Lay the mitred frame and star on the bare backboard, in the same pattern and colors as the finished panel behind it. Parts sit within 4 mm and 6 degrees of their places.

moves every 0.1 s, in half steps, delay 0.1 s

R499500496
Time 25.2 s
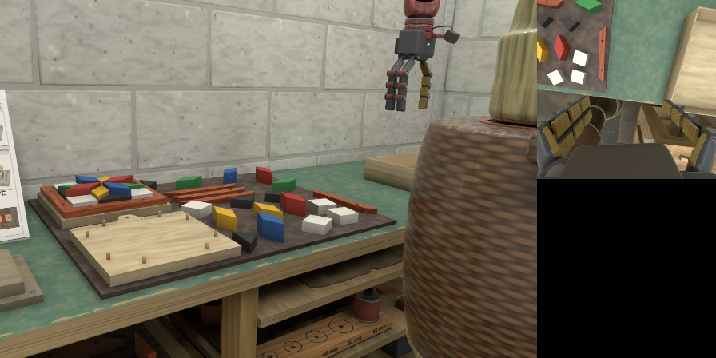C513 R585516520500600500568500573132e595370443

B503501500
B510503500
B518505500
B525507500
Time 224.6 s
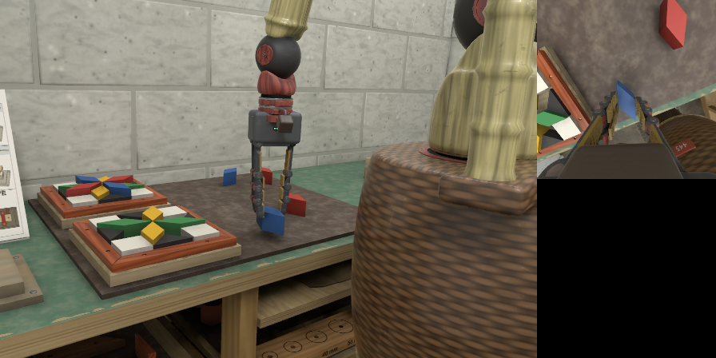C513 R505558461500600499597500524034e540390434

R476444483499492498500
R454466469499488498500
R434486458500482500500
R423498449500478500500
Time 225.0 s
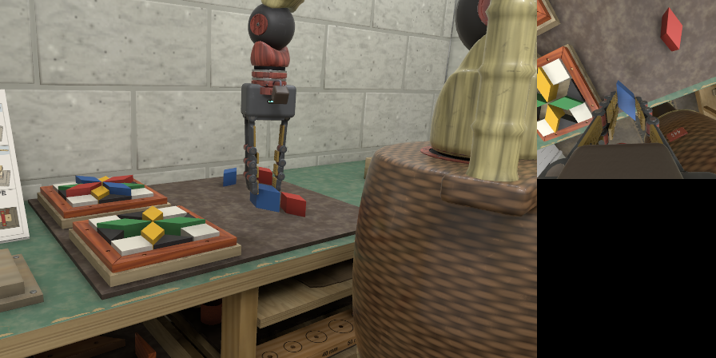C513 R500547457501600500596500529034e545384427

R416498446498478501500
R417500444498478501500
R418500445500478503500
R421500446500478503500
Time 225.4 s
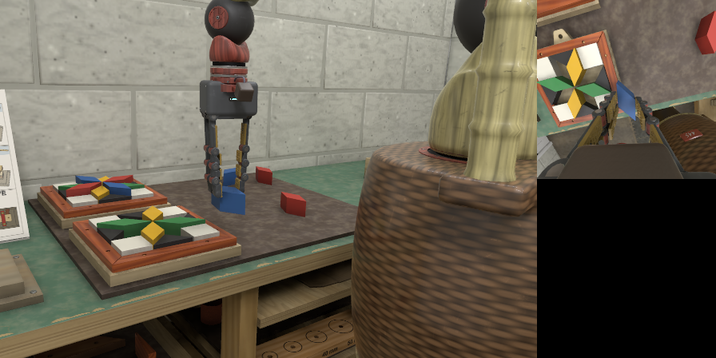C513 R483547447502600500590499543034e536386422

R423500449498478501500
R436500457498482501500
R453502467498486501500
R475506481
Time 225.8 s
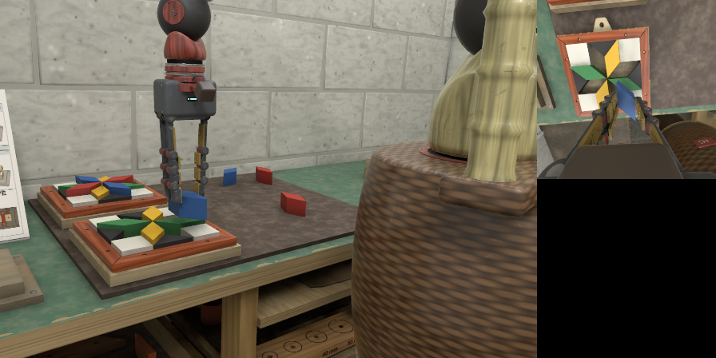C513 R467547437502600500583498556034e527389417

R491508491
R502508499
R503506500
hold
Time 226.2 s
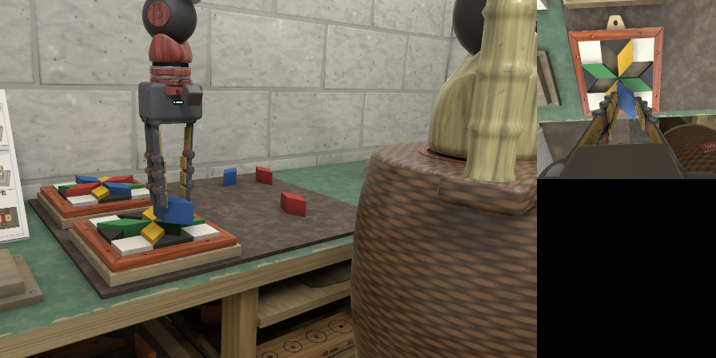C513 R463548434501600500581499559034e525391416

hold
R503500498
hold
hold
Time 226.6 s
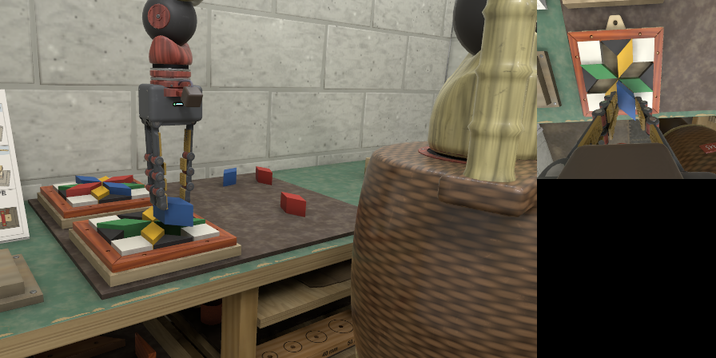C513 R463549434501600500581499559034e524391416

hold
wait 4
R502502499
R502506499
R504510499
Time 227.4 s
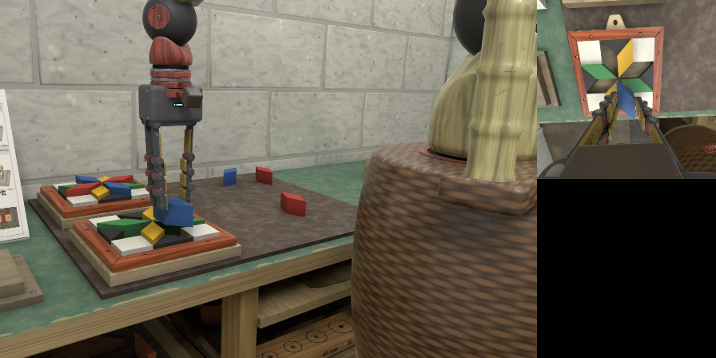C513 R463549434501600500581499559034e524392416

R504510499
R504510499
R503510498
R503510498
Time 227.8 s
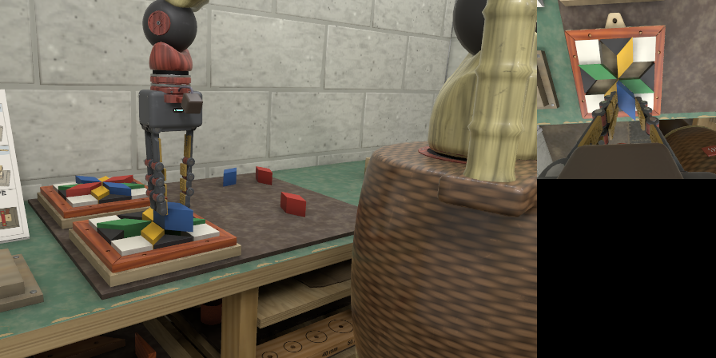C513 R463551434501600500581499559034e523393417

R502510499
R503510500
R504510499
R504508499
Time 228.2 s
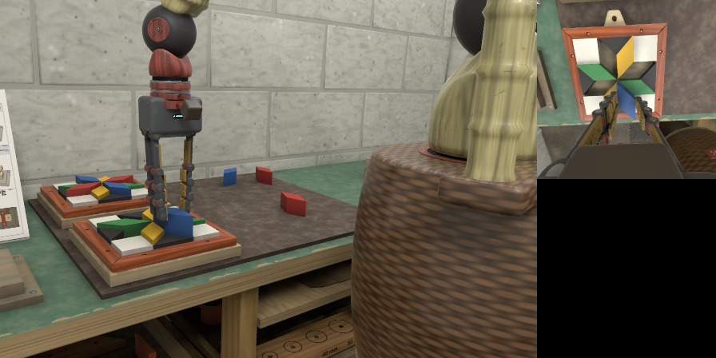C513 R463554434501600500581499559034e521394417

R502508499
R502510499
R502510499
R504510499
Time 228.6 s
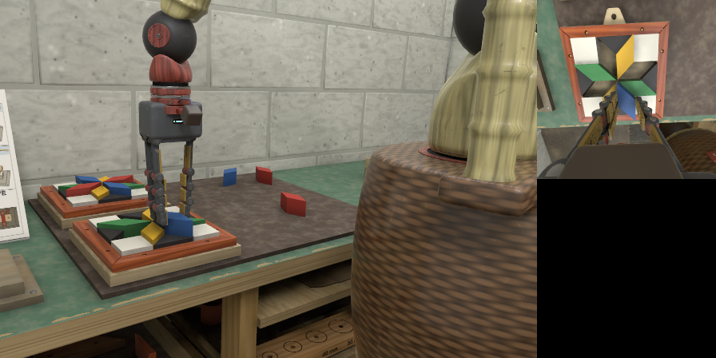C513 R463556434501600500581499559034e520395417

R504510499
R504510499
R502508499
Re462522522
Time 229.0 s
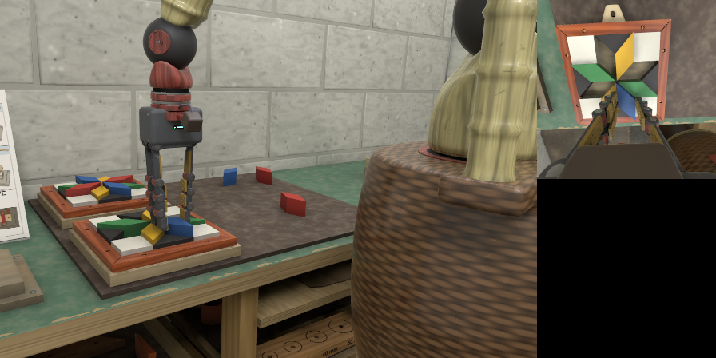C513 R463558434501600500581499559034e519397418

hold
hold
hold
R504500499500498500510
R504500499500498500508
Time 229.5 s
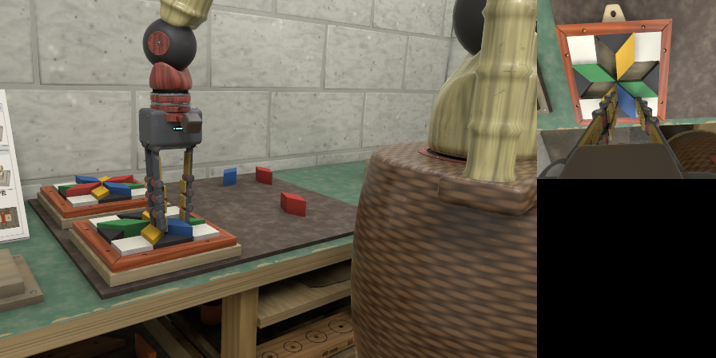C513 R463558434501600500581499559034e518397418

hold
hold
hold
hold
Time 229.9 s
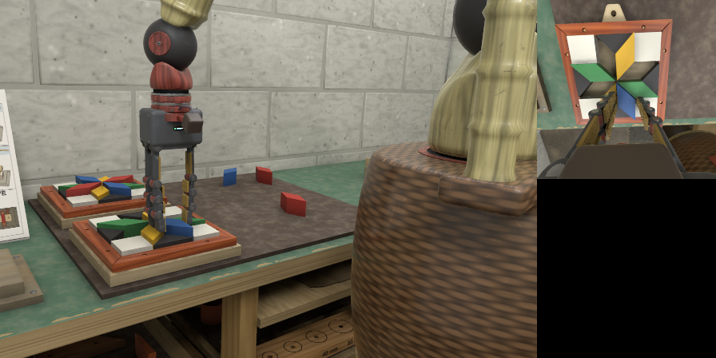C513 R463558434501600500580499560042e518397418

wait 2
R503490498
R504478499500502500505
R505466504
R514464512500502500500
R532474531500504500500
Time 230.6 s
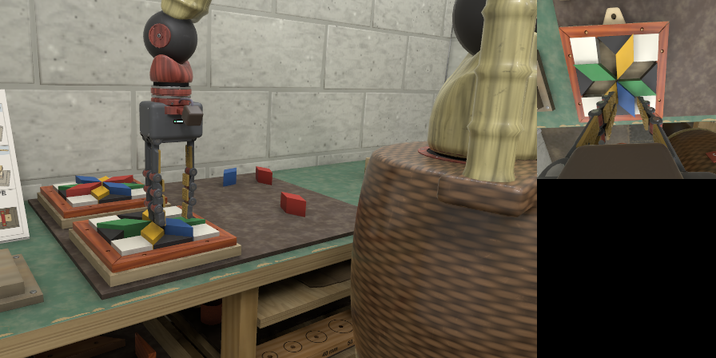C513 R463555435501600500581500559043e520394417

R548486554500510500500
R567496578500514500500
R579498591500516500500
R586500598500516500500
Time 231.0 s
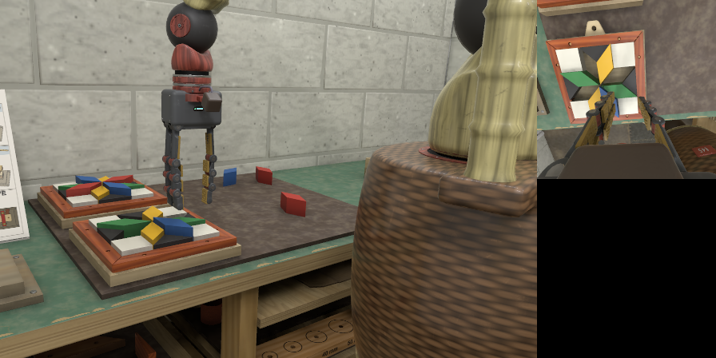C513 R471551445501600499584500554047e527391422

R586500598502516499500
R588500597502518499500
R588500597502518499500
R587500600502516499500
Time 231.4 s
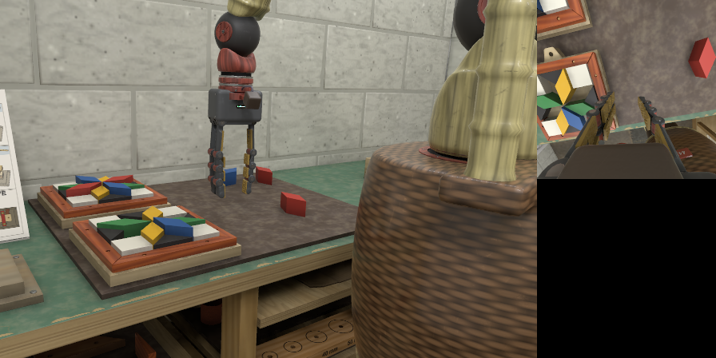C513 R488551465500600498590501544047e536389433

R587500600502516499500
R587500600503518498500
R585502597503516498500
R575506586502514499500
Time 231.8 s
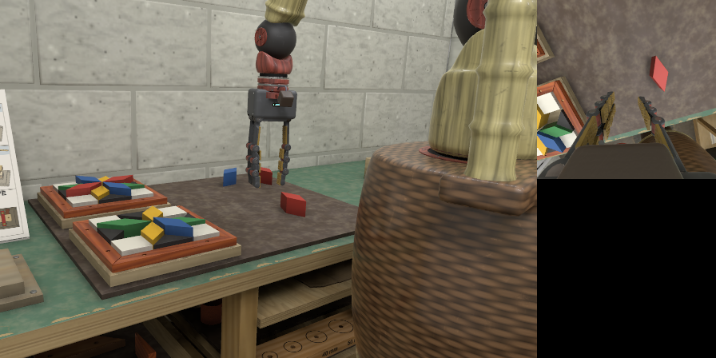C513 R505551485500600498595501533047e545389443

R561510570502512499500
R540518543502508499500
R520524522
R507522507
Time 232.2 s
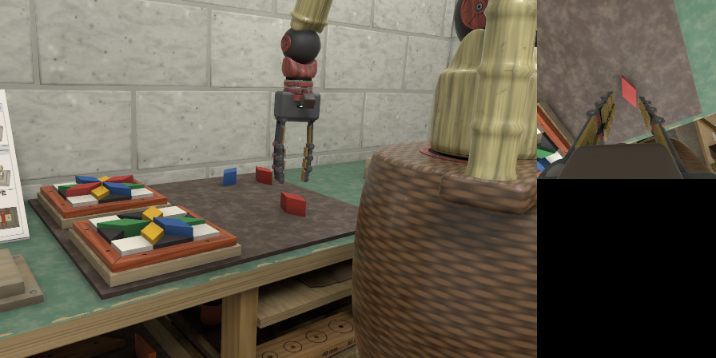C513 R518553500499600498597501524047e551391452

R503516500
R500508497502500499500
hold
hold
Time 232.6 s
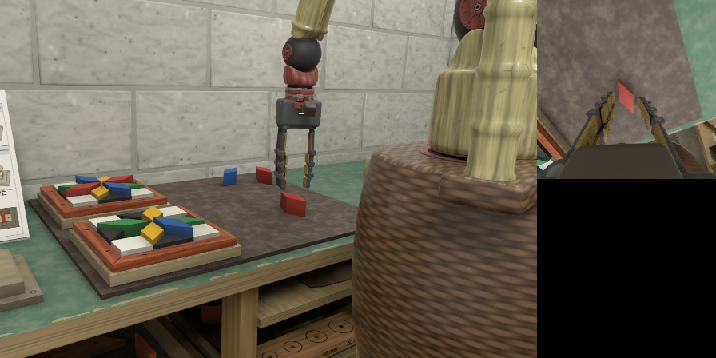C513 R519556501500600499597500524047e550394454

hold
hold
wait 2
R503506500
R503514500
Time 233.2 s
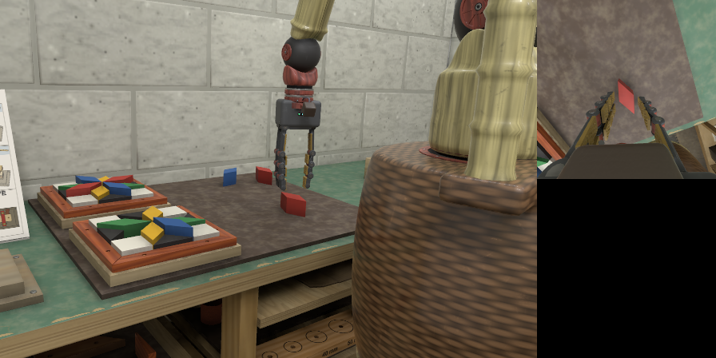C513 R518557501500600499597500524047e549394454

R502522499
R502526499
R503524498
R503520498
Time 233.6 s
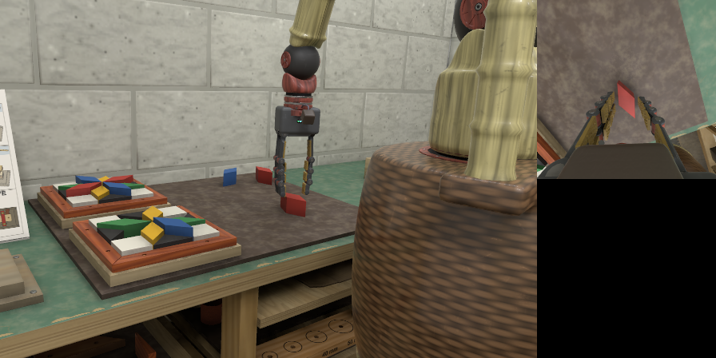C513 R518561501500600499597500524047e548397457

R503512498
R503506498
R502502499
hold
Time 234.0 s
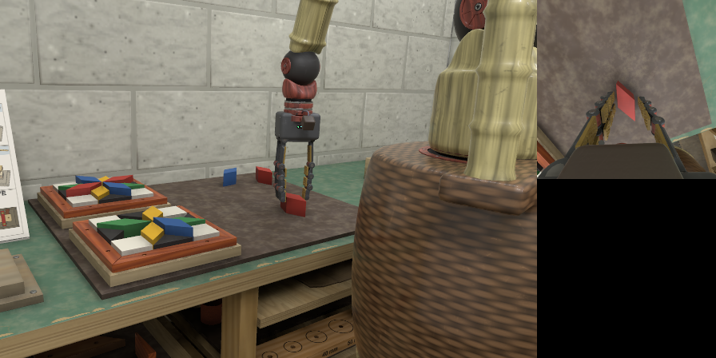C513 R519564501500600499597500524047e547398458

R502500499500500500478
hold
hold
hold
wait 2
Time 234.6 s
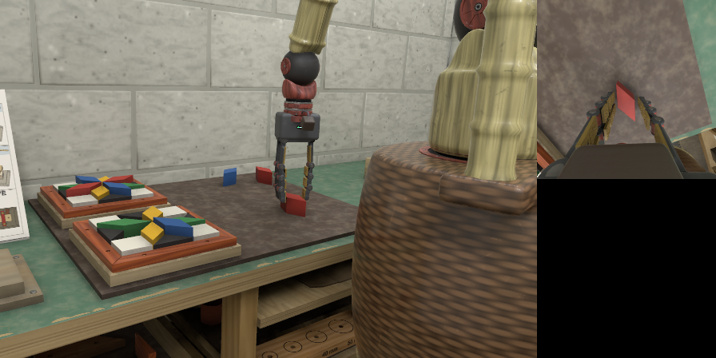C513 R519564501501600499597500524044e547399458

hold
hold
hold
hold
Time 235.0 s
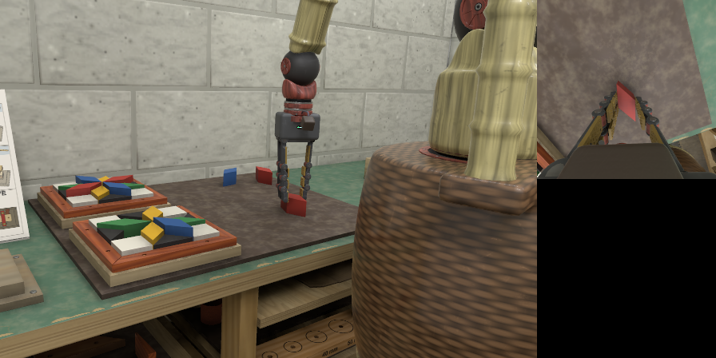C513 R519564501501600499597500524034e547399458

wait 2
R502486499
R502472499
R500450497
R500436493500502500500
R491430487500508500500
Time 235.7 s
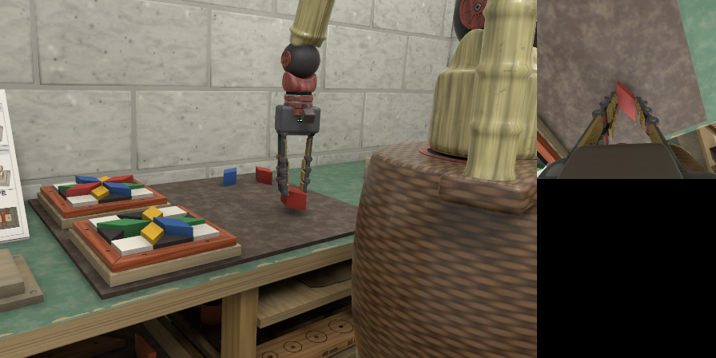C513 R518558501500600499597500524034e549395455

R476438476498516501500
R453460457498526501500
R435478443500536500500
R423492432499544498500
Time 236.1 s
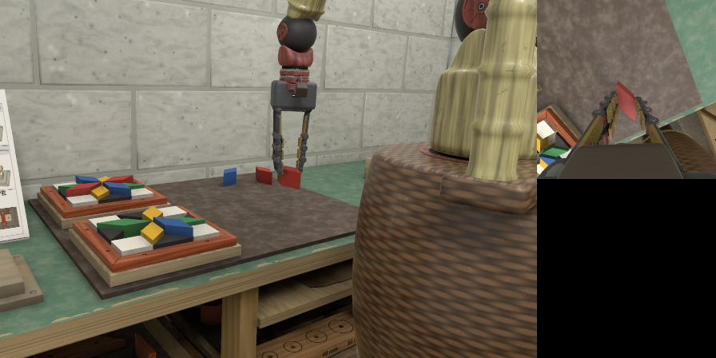C513 R513546496500600499599500513034e551387446

R418498425498548501500
R417500424498548501500
R419500423500548503500
R418500425500550503500
